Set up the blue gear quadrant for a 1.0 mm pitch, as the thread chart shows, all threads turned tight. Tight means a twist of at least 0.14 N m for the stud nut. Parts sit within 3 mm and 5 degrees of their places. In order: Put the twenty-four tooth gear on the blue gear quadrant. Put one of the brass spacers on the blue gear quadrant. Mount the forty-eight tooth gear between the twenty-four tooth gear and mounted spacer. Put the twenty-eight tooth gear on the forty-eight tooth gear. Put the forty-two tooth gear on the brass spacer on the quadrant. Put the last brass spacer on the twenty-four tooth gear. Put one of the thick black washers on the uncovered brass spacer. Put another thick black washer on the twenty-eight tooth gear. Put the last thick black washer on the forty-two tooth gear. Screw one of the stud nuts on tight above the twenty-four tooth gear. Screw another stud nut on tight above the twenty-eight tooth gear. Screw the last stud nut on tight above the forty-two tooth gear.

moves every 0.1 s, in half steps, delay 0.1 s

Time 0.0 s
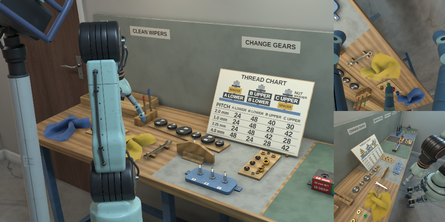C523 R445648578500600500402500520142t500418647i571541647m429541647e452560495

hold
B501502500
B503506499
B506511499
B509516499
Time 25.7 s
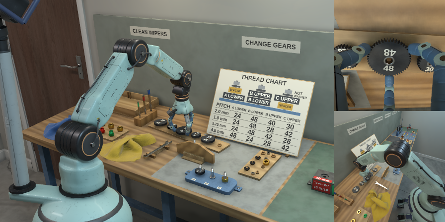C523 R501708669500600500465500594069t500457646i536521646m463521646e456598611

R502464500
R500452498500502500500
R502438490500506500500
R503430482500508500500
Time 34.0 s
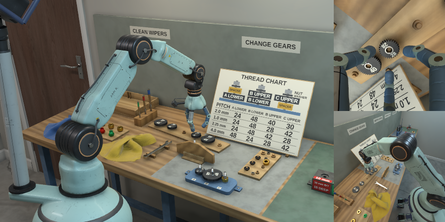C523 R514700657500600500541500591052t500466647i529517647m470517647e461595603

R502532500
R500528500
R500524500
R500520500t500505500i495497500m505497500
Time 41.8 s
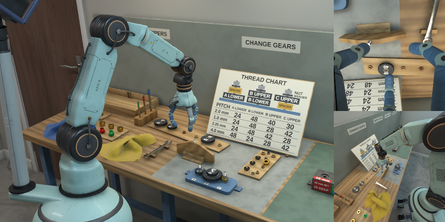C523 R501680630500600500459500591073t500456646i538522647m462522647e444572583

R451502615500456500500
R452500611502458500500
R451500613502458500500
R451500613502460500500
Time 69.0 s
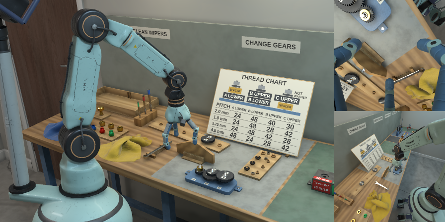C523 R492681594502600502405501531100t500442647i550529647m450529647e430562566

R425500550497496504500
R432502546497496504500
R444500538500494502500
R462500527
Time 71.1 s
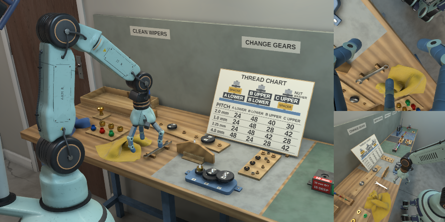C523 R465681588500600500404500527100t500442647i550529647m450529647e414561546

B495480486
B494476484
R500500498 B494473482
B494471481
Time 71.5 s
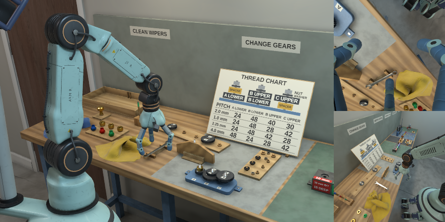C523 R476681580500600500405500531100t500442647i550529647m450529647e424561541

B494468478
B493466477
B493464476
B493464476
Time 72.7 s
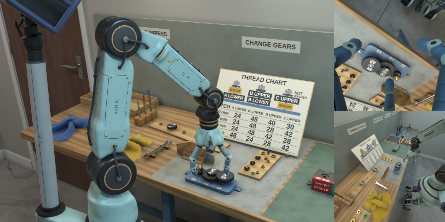C523 R524681538500600500414500551100t500442647i550529647m450529647e465561511

B495472481
B495476483
B496479485
B496482488
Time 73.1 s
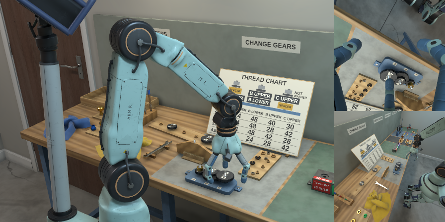C523 R535681526500600501417500556100t500442647i550529647m450529647e473561502

B497486491
B498490493
B499494496
B501497498
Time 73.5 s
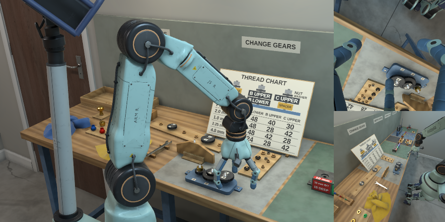C523 R540681520500600501419500558100t500442647i550529647m450529647e477561499

B511496500
B525492500
B538487500
B543485500
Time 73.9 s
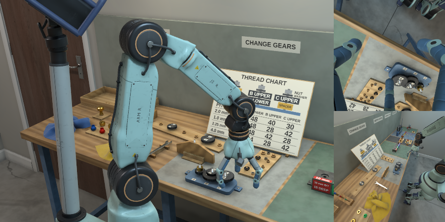C523 R545680523501600501419500558100t500442647i550529647m450529647e485561504

B539486500
B526491500
B511496500
hold
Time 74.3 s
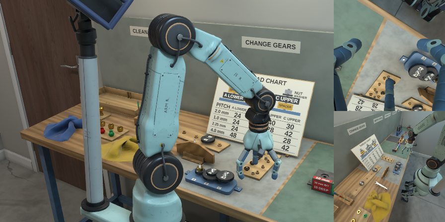C523 R559681533500600500419500558100t500442647i550529647m450529647e496561512

hold
hold
hold
hold
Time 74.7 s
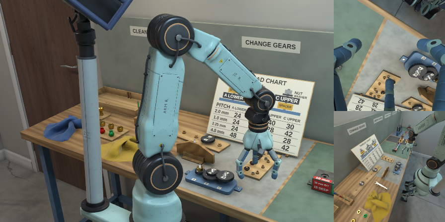C523 R558681532500600500419500558100t500442647i550529647m450529647e495561511

hold
hold
Rt500498500i502501500m498501500
Rt500492501i507504501m493504501
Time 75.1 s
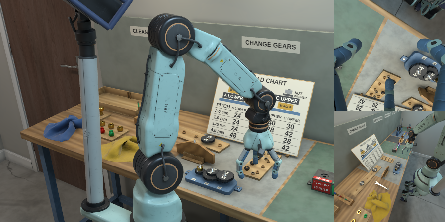C523 R558681532500600500419500558100t500442647i550529647m450529647e495561511

Rt500484501i515508501m485508501
Rt500480500i518510500m482510500
Rt500487500i514508499m486508499
Rt500490499
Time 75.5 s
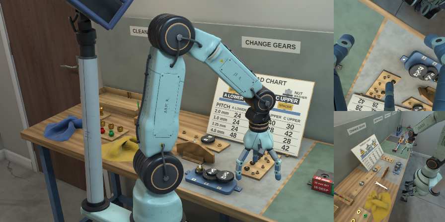C523 R558681533500600500419500558138t500423648i566538648m433539648e495561511

Rt500495499
Rt500498499
Rt500502500i499500500m501499500
R501502506500498500500t500513500i490494500m510494500
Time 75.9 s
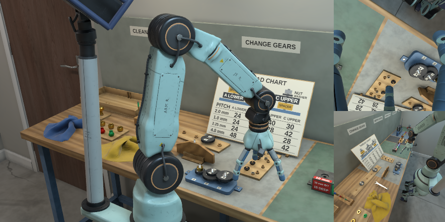C523 R558681533500600500419500558142t500418647i571541647m429541647e495561511

R500506518500494500500i490494500
R500510533500490500500t500510499i491495499m508495499
R501514545500488500500t500506499i491495499m508495499
R502518551500486500500t500506500i490494500m509495500
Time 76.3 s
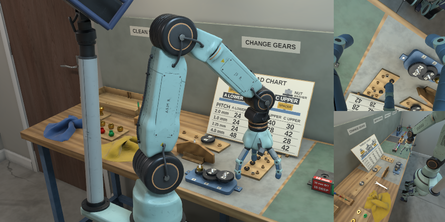C523 R558682538500600500416500554122t500431647i560534647m440535647e499562514

R500518553500486500500t500506500i489494500m510495500
R500518553502486500500t500506500i489494500m510494500
R500518553502486500500t500507500i490494500m509494500
R502518553500486500500t500508500i490494500m510494500
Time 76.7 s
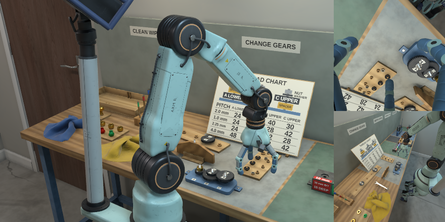C523 R558686549500600500410500544099t500438647i547527646m452528647e504564519

R502518553500488500500t500508500i489494496m510494499
R500520551502488500500t500508500i490494492m510494495
R500520551502488498500t500509500i488493487m511494490
R500522551500488498500t500508500i490494490m511494487
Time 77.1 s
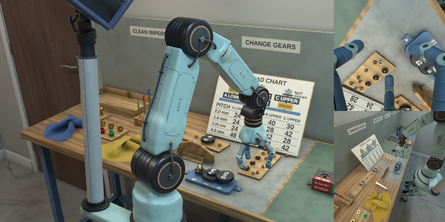C523 R559691561500600500406500535072t500448647i534519641m464521644e509568525

R500522551500490500500t500512494i490494494m510495491
R500522551502490500500t500512490i491495498m509495495
R500522551502490500500t500512488i495497499m508495498
R500524551500490500500t500512491i496498499m505497499
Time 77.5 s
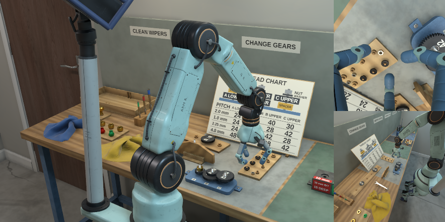C523 R559696572500600500404500528044t500463639i522513633m476514633e513572532

R501526549500492500500t500509495m503498499
R502522543502494500500t500507498
R502516533502494500500t500505499
R500508518t500494502i499499500m501499500
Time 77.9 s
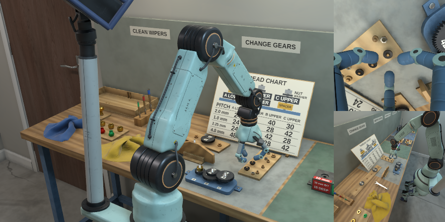C523 R559700582500600500402500522032t500474633i519511632m480512632e517576539

R499504506t500503500i500500501m501500500
Ri501500500
hold
hold
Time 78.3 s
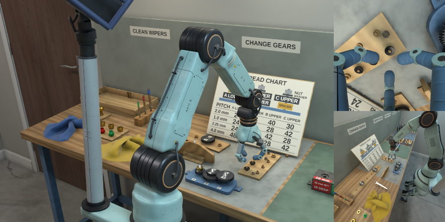C523 R559701584500600500402500521030t500476633i519511633m481512632e517577540

R500504500
R498512502
R498524502500500498500i499500500
R498534502
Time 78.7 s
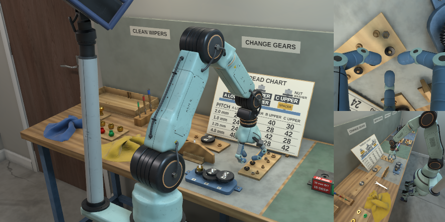C523 R559703584500600500402500521030t500478633i520511632m481512632e518578541

R498534500
R500526500
R502520500
R500518500t500501500m500499500
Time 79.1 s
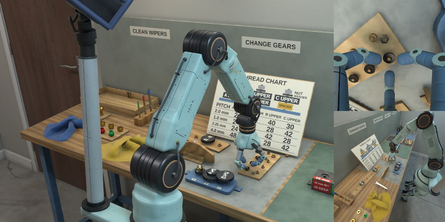C523 R559710584501600500402500521029t500478632i519511632m481512632e520581543

R500512500t500505500i496498500m504497500
hold
Rt500504500i496497500m504498500
Rt500504500i496497500m504498500
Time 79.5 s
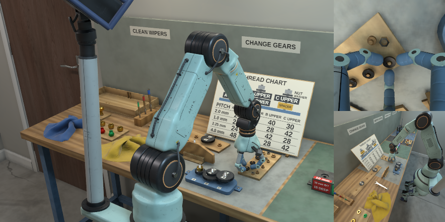C523 R559712584501600500402500521021t500482632i516510632m484509632e521581544

Ri496497500m504498500
Rt500504500i496498500m504498500
R500500500500502500500t500500499i499500499m501499499
Rt500502498i496498497m504498497
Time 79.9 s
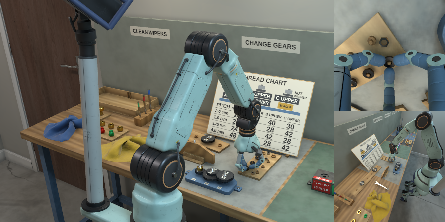C523 R559712584501600500402501521016t500485633i514508633m486508633e521581544

Rt500503497i494497495m506497495
Ri494497496
Rm505497496
R500496500
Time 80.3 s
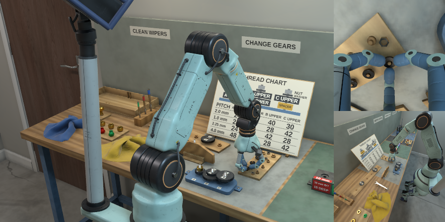C523 R559712584501600500402501522016t500484633i514508633m486508633e521581544

R500488500
R500482500
R500480500
R498474500
